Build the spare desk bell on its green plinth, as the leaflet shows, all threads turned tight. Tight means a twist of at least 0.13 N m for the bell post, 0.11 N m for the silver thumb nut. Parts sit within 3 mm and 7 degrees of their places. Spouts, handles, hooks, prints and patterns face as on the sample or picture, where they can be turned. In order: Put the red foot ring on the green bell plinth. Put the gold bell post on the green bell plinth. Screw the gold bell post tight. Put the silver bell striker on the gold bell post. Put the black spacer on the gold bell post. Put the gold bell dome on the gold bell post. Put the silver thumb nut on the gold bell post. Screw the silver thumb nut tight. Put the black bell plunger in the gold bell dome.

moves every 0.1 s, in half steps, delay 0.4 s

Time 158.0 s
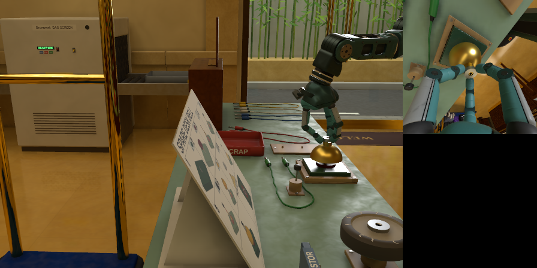C517 R587580512527596497596473491024t500480652i518511652m483510652e649511536

R506500501499612498500t500509496i489494494m512493494
R506500498499610498500
R506500498501610497500
R505498497501610497500
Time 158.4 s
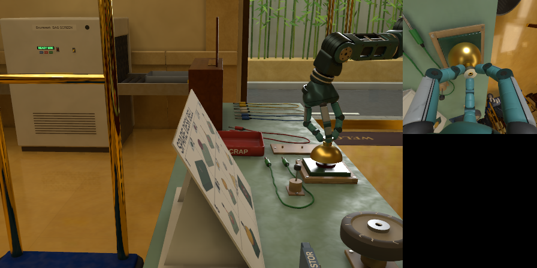C517 R587580512519596480567472431023t500481652i518510652m483510652e649511536

R505498497500610500500
R504500495500610500500
R503500493499610498500
R503498493499610498500
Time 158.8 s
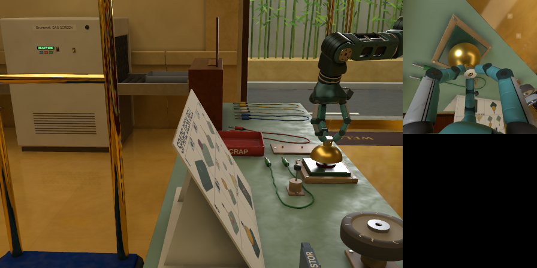C517 R588580512498596472494472404022t500481652i517510652m483510652e649511536

R501500494498612501500
R500500493498612501500
R500498493498610501500
R498500494499610498500
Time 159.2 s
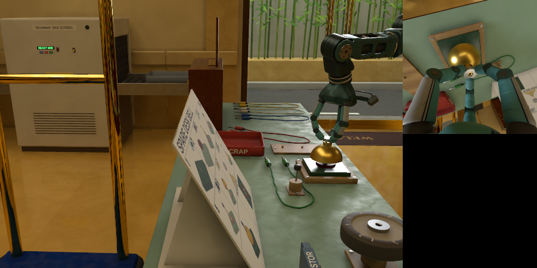C517 R588580512478596483426472439022t500481652i517510651m483510652e648510536

R497500495499612498500
R497500495498612501500
R495500496498610501500
R495500496498610501500
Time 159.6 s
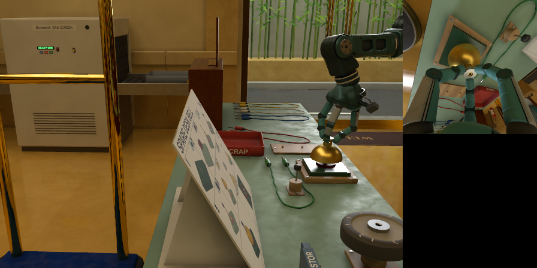C517 R589580512472596504405472514022t500481652i517510651m483510652e648510536

R494500499500610500500
R494500499500612500500
R496500501500612500500
R496500501498608501500
